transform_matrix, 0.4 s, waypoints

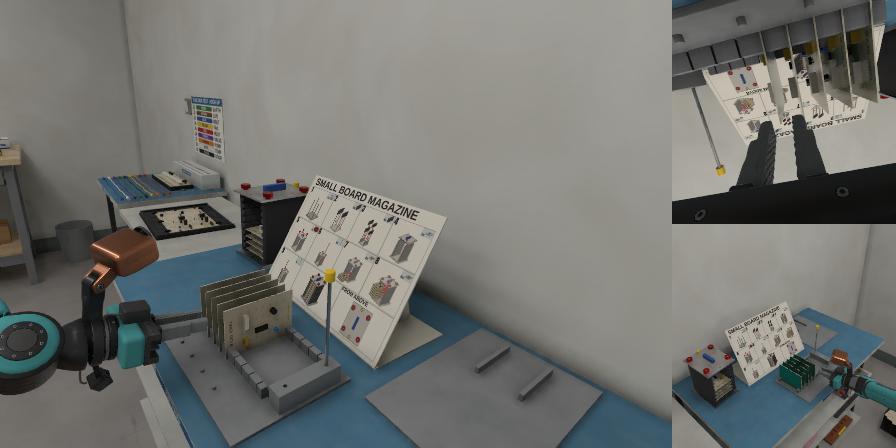R 534 -304 101, 97 -15 -17, 15 99 1, 18. Base. Camera 267 -825 463, 72 61 -32, 66 -75 4
matrix: -0.166 0.155 0.974 0.534 0.033 0.988 -0.151 -0.304 -0.986 0.008 -0.169 0.101; gripper: 0.018
base: 0.000 0.000 0.000

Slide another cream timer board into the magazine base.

matrix: -0.166 0.161 0.973 0.581 0.046 0.987 -0.155 -0.318 -0.985 0.018 -0.171 0.085
